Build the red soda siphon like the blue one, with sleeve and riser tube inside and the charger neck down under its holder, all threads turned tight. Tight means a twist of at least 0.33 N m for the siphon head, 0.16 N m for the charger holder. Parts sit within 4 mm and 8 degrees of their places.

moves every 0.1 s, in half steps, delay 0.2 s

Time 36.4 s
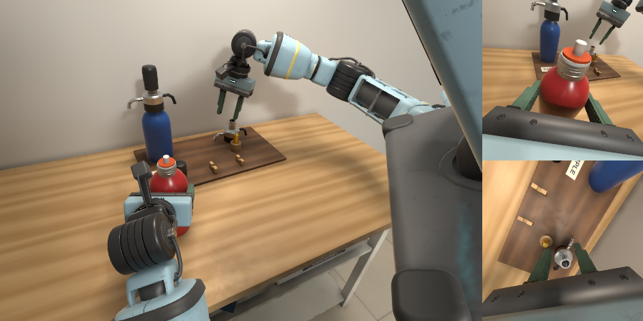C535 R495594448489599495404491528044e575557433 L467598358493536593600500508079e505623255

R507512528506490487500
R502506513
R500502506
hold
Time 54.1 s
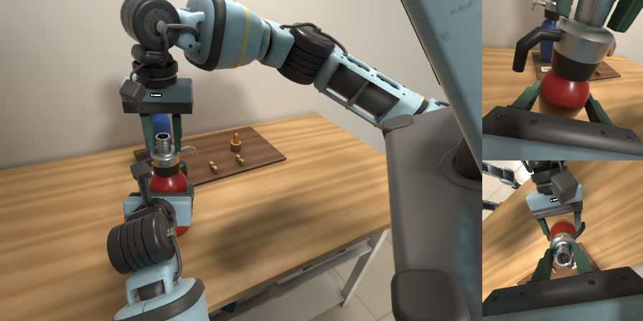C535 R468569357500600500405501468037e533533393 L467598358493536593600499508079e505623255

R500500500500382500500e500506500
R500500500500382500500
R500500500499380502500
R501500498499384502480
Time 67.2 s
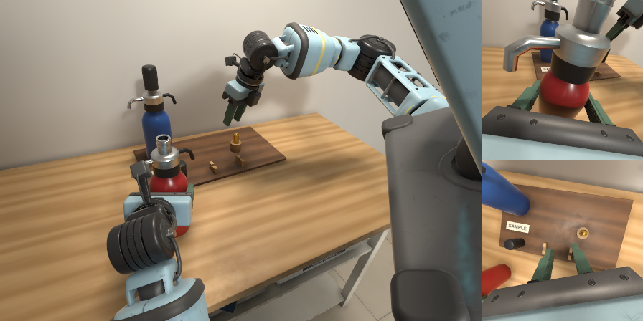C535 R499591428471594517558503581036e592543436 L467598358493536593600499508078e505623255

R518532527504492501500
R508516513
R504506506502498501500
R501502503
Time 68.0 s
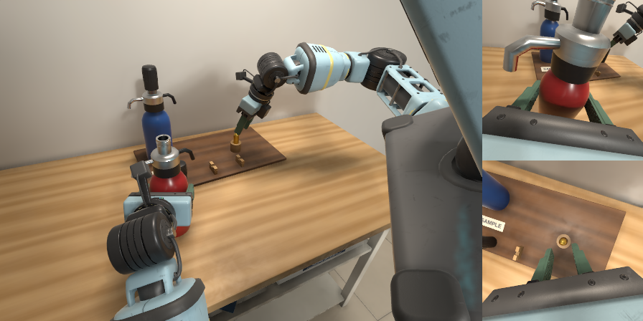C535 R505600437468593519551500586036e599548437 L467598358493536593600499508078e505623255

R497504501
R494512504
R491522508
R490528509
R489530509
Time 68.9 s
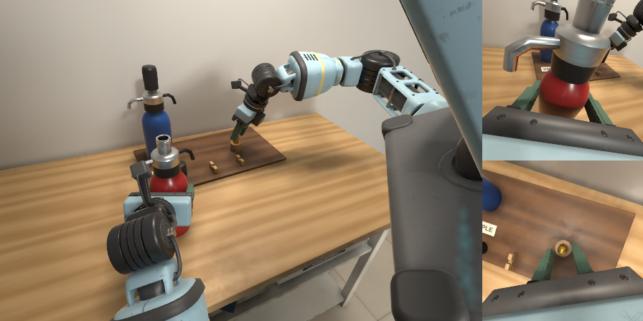C535 R501609439468593519551500586036e595550437 L467598358493536593600499508078e505623255

hold
hold
R502500501499500502477
hold
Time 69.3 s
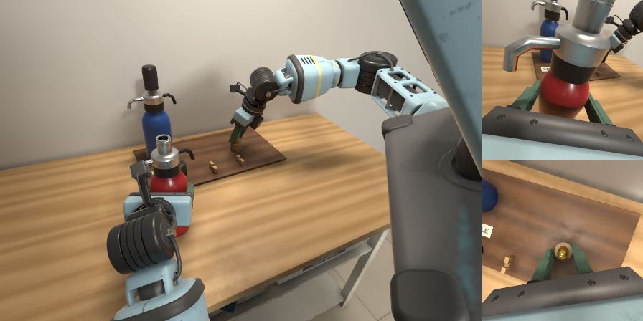C535 R501611440468593519551500586036e595550437 L467598358493536593600499508078e505623255

R500500500
hold
hold
hold
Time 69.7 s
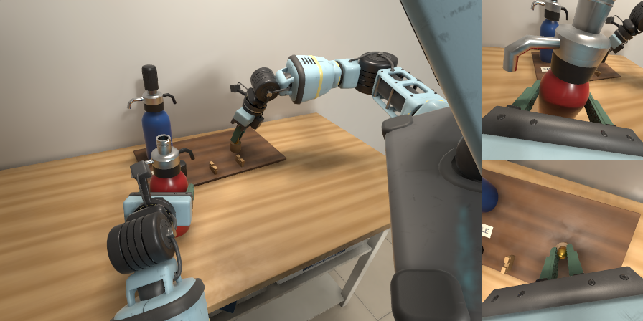C535 R501611440468593519551500586017e595551437 L467598358493536593600499508078e505623255

R500486500
R500470500
R500454500
R499444496
R494432481501494498500e493472496
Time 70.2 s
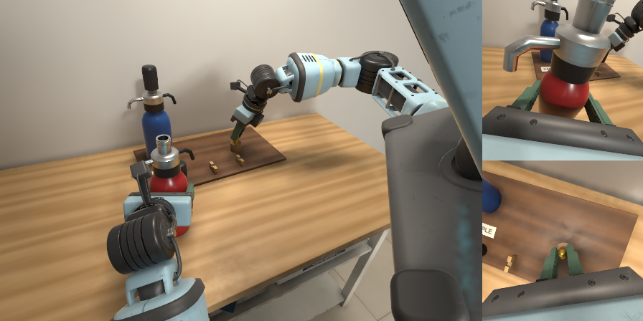C535 R501607440467593519551500586017e596549437 L467598358493536593600499508078e505623255

R485426463501488496500e479466493
R477424448499484496500e470462490
R475424437499480497500
R475426430499476497500
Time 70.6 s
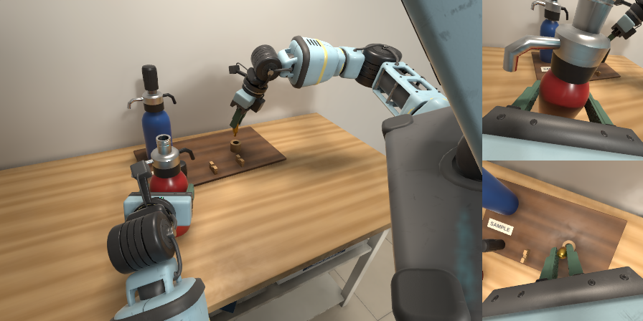C535 R499592434468593517545499589017e592543435 L467598358493536593600499508078e505623255

R474430428499476497500
R472434425499476497500
R471436423501474498500
R471440418501472498500
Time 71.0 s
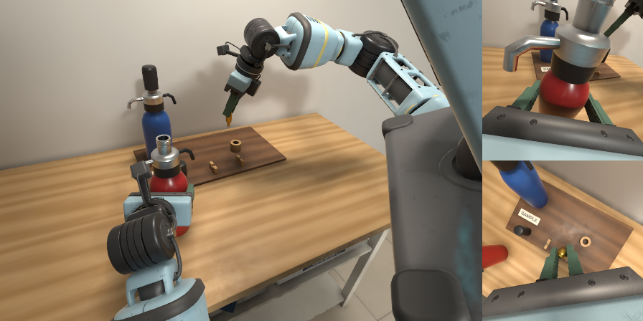C535 R493576419467594511529499596017e584535432 L467598358493536593600499508078e505623255

R469444416498472499500e449480476
R469450411498472499500e448482474
R467456411498470499500e447478469
R466460406499468502500e448474466
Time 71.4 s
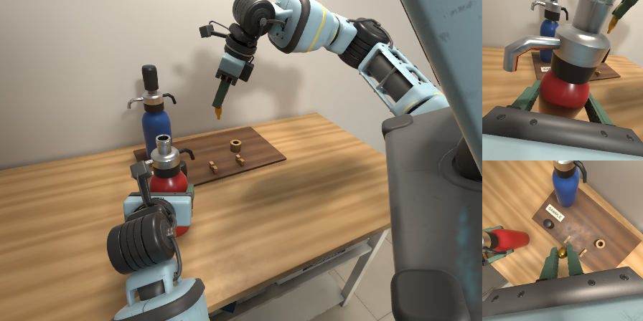C535 R487563401467594504509499600017e573530427 L467598358493536593600499508078e505623255

R466464406499468504500e449478464
R464468406499468504500e450478460
R464472406497468503500
R464474408497468503500
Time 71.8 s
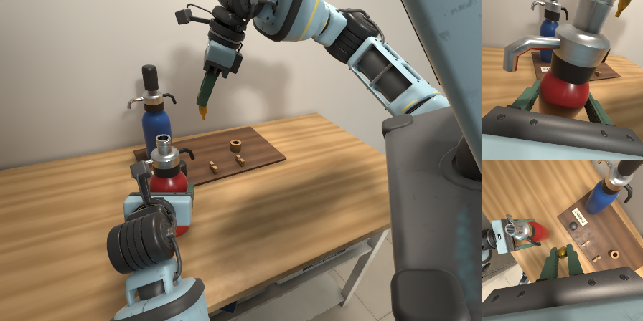C535 R480555381466594495485500599017e561525418 L467598358493536593600499508078e505623255

R466478414498470506500
R475484437499478504500
R485490463499488502500
R493494483499494502500
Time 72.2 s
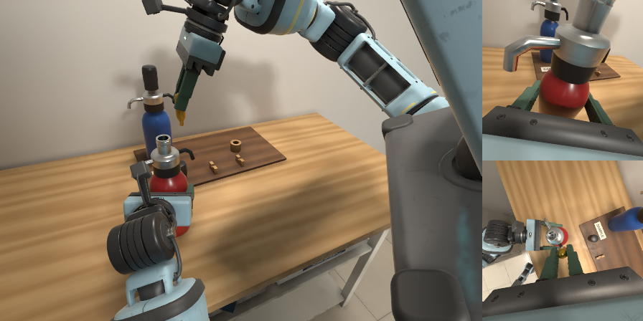C535 R472550361466593486463500593017e551523409 L467598358493536593600499508078e505623255

R498496493
R501498498499498502500
hold
hold
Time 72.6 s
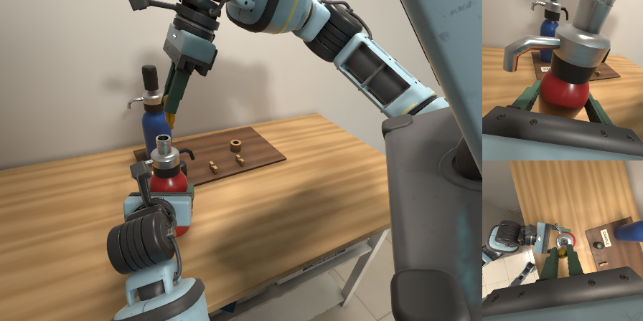C535 R471549358466593484459500591017e550523408 L467598358493536593600499508078e505623255

R489502496
R481502494
R482508492
R487512496
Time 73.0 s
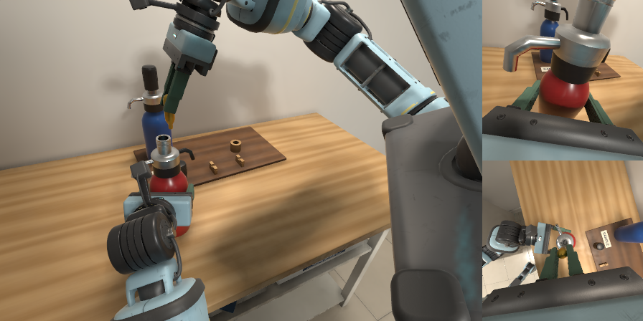C535 R469549357466593484459500591017e548523407 L467598358493536593600499508078e505623255

R492514497
R498514499
R502514501
R502516501
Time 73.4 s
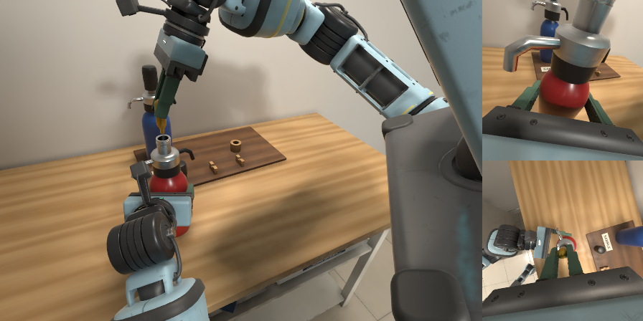C535 R467552356466593484459500591017e547524406 L467598358493536593600499508078e505623255

R501524498
R501532498
R500530500
R502522501
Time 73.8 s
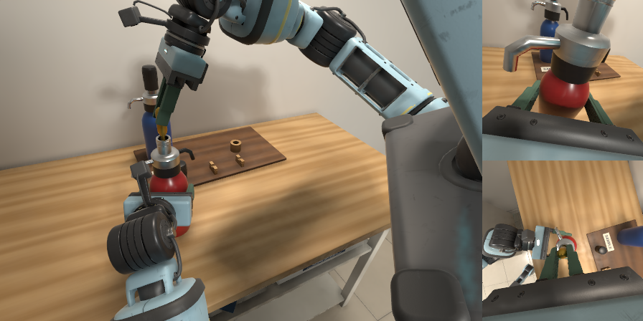C535 R467556356465593484459500591017e547526408 L467598358493536593600499508078e505623255

R502512501
R500506500
hold
hold
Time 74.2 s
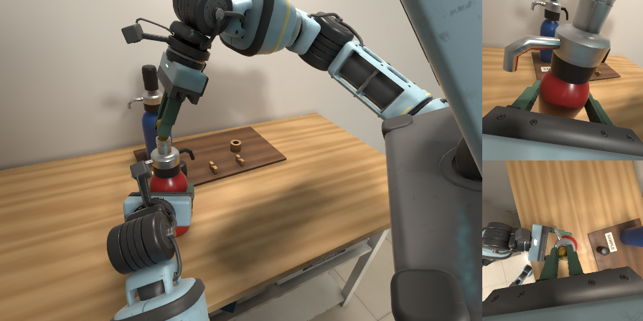C535 R467560356465592484459500591017e547528409 L467598358493536593600499508078e505623255

hold
R500500500500500500516
hold
hold
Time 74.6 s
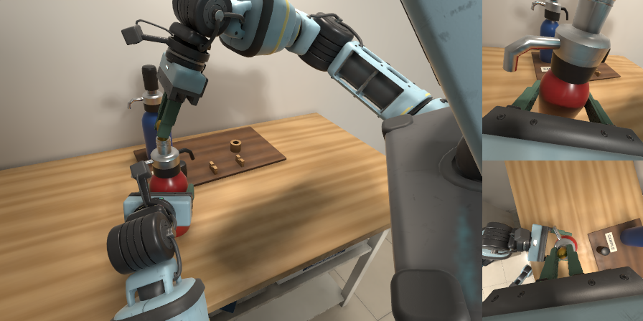C535 R467560356466593484459500591027e547528409 L467598358493536593600499508078e505623255

hold
R502492501
R502478501
R500460500500500500521e502476488
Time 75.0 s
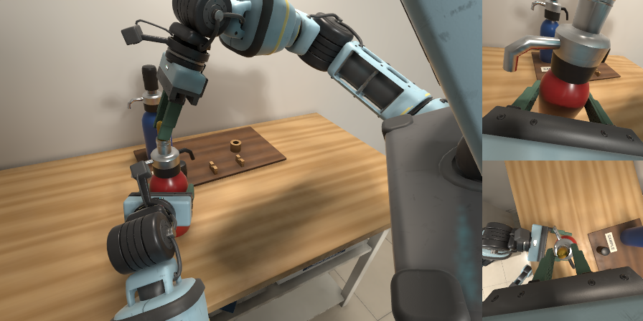C535 R467560357466593484459500591033e547528409 L467598358493536593600499508078e505623255

R499444504501500498500
R496450530504498493500
R492476569510496484500
R491506596511496479500
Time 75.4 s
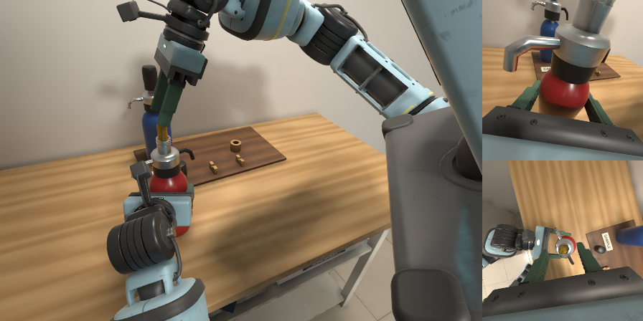C535 R466550359468593485458500591054e547523406 L467598358493536593600499508078e505623255

R493532601512496477500
R495556589511496479500
R497574573510496482500
R499590561507496485500
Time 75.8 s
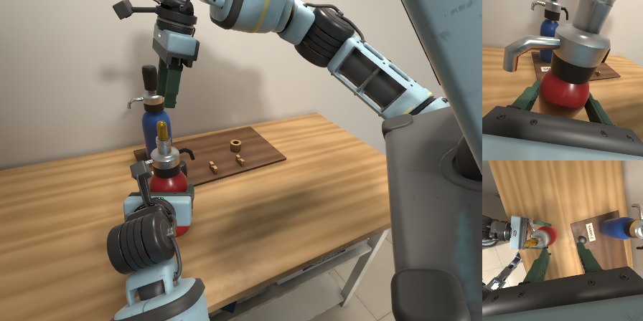C535 R465556379484598492455500589054e544526404 L467598358493536593600499508078e505623255

R500596549506496489500
R500600538506498489500
R501602530505498491500e494538511
R501602523504498493500
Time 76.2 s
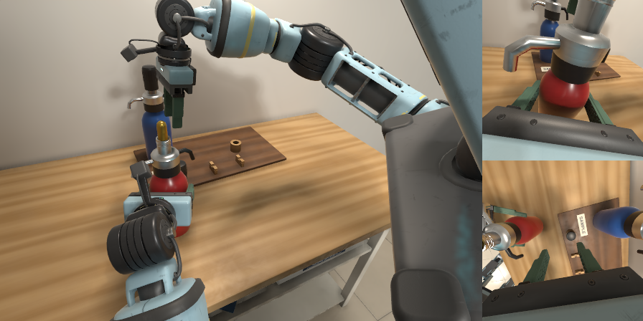C535 R465576390494600496453501588054e542536408 L467598358493536593600499508078e505623255

R502598520504498493500
R501582515502500494500
R501554509501500496500
R501530504
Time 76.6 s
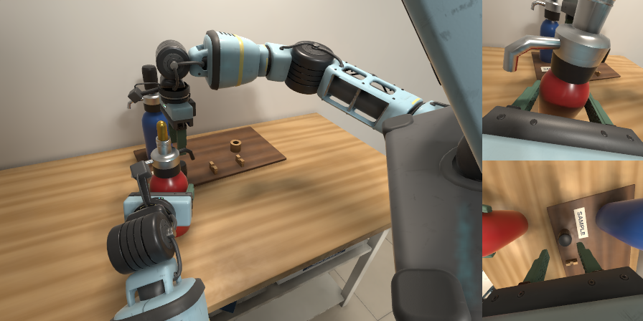C535 R464597395499600499452501588054e541544409 L467598358493536593600499508078e505623255

R499514502
hold
R500500500
hold
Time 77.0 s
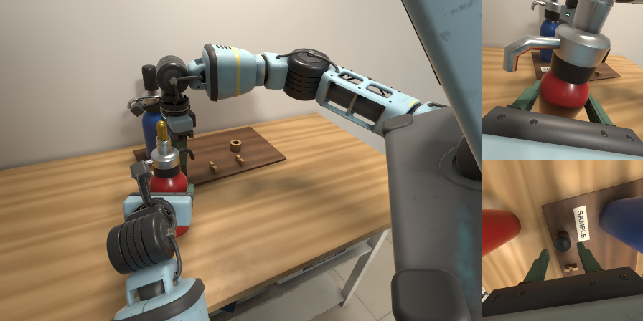C535 R464601396500600499452501588054e541546409 L467598358493536593600499508078e505623255

hold
R502508501
R503518499
R501528498502500501500
R500534500
R500534500
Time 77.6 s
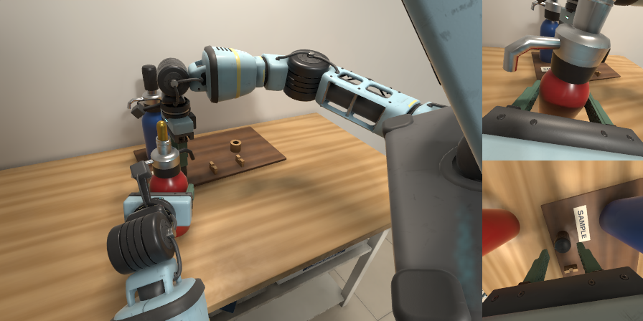C535 R465603396500600499452501588054e541548410 L467598358493536593600499508078e505623255

R500532500
R501526498
R503520499
R500510500
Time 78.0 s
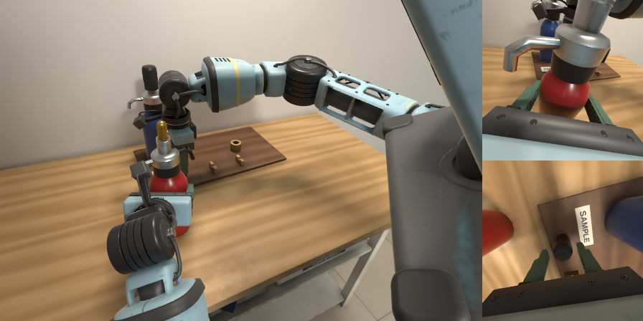C535 R464611396500600500452500588054e540551410 L467598358493536593600499508078e505623255

R500504500
R500502500
R500500500500500500472
hold
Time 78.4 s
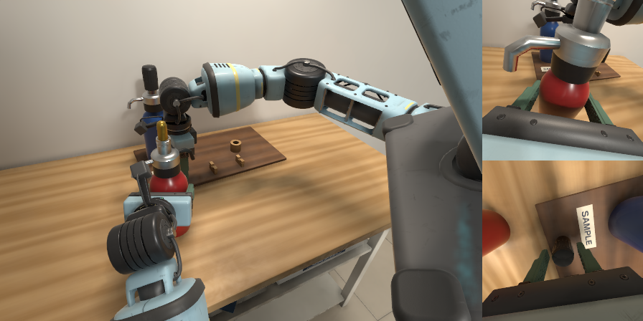C535 R464613395500600500452500588054e540552410 L467598358493536593600499508078e505623255

hold
hold
hold
hold
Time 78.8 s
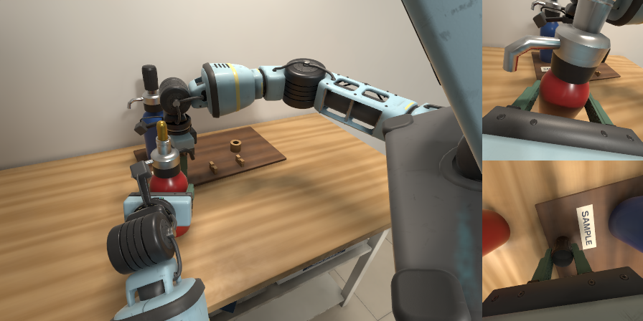C535 R464613396500600500452500588035e540552410 L467598358493536593600499508078e505623255

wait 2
R500486500
R500468500
R501444503500496500500
R504426506500492500500
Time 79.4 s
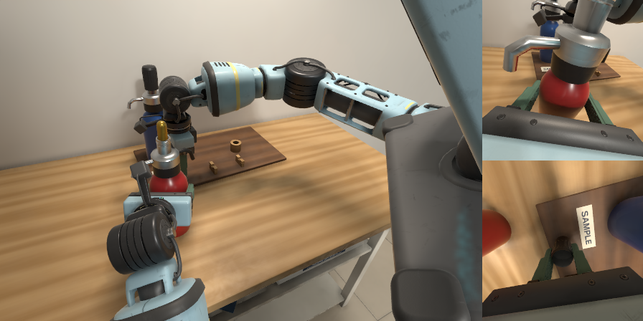C535 R464610395500600500452500588035e540551410 L467598358493536593600499508078e505623255

R506410506500486500500
R509400505500482500500
R510396501500480500500
R509396497500476500500e504448487
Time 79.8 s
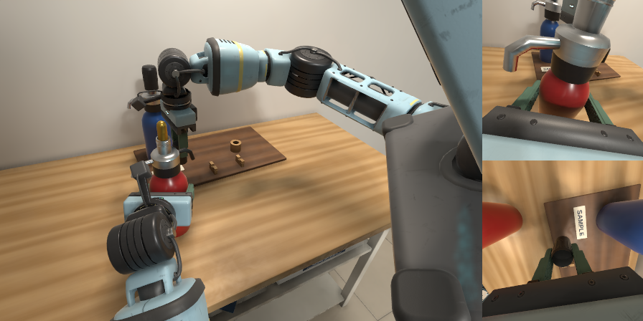C535 R466591396499600500444500583035e542543410 L467598358493536593600499508078e505623255

R510396489500474500500e502448482
R511398480503472499500e500448475
R510402470503468499500
R510406459500466500500
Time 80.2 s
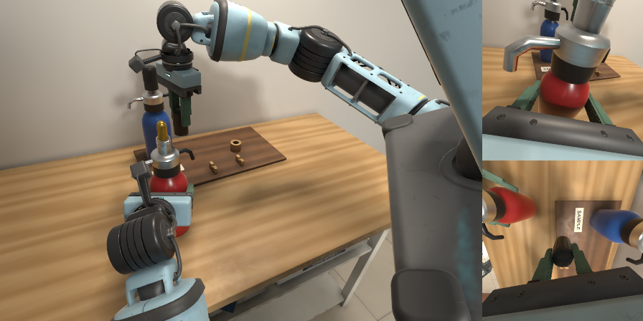C535 R468569394500600500429500570035e543532406 L467598358493536593600499508078e505623255

R510416444500462500500
R509428429500458500500
R503444417500456500500
R497458408500454500500
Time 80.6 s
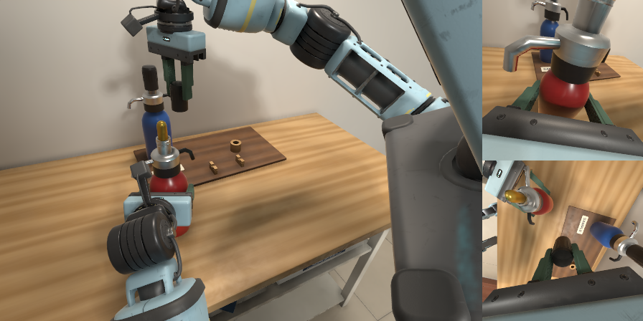C535 R471551382499600500412499547035e541523399 L467598358493536593600499508078e505623255

R490474406500456500500
R486488411500460500500
R486496434500470500500
R490500461500482500500
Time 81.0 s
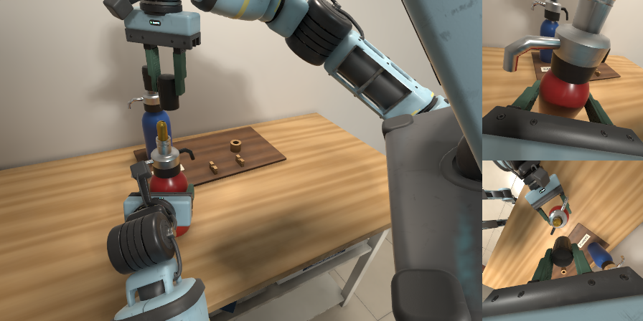C535 R469544363500600501401500516035e536520387 L467598358493536593600499508078e505623255

R494500481498492499500
R496500492498496499500
R499500497
hold
